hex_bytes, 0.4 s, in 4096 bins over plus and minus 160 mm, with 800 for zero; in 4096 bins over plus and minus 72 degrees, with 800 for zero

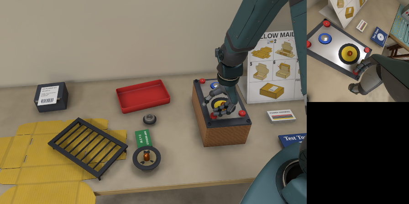R 178 661 656, -60 80 8, 79 60 -11, 36, tips 15 21 125, 24 72 125, 6 73 125. Base. Camera 839, -2 69 72, 100 3 0

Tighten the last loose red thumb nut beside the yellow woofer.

76C8327D67FF4913779EF800800800800800800800800800800800800
